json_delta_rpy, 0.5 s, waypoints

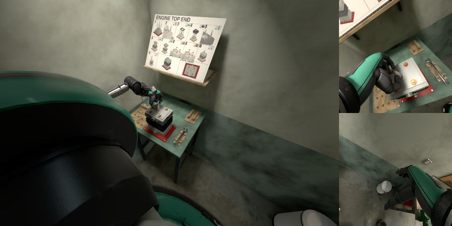R 378 -440 533, 0 0 -100, 100 0 0, 96, tips 15 -12 123, 21 106 124, 4 106 125, -13 107 122, -28 104 102. L 391 459 225, 4 -16 -99, -98 -20 -1, 12, tips 18 -28 106, 18 -66 108, 6 -43 72, -10 -40 63, -22 -40 57. Base. Head 43 45. Camera 60 55 680, 52 48 -71, 68 -73 0

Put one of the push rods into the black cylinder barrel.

{"right": {"position": {"x": 0.2, "y": 0.0, "z": -0.2}, "thumb": {"thumb_x": 0.0, "thumb_y": 0.1, "thumb_z": 0.0}}, "left": {"position": {"x": -0.1, "y": 0.0, "z": 9.4}, "rotation": {"roll": -0.1, "pitch": 0.1, "yaw": 0.0}, "thumb": {"thumb_x": -0.1, "thumb_y": -0.2, "thumb_z": -0.1}, "index": {"index_x": -0.4, "index_y": -0.5, "index_z": 0.0}, "middle": {"middle_x": 0.0, "middle_y": -0.2, "middle_z": 2.4}, "ring": {"ring_x": 0.0, "ring_y": -0.1, "ring_z": 3.0}, "little": {"little_x": 0.0, "little_y": 0.1, "little_z": 1.7}}, "base": {"forward": 0.1, "left": -0.1, "turn_left": 0.0}}
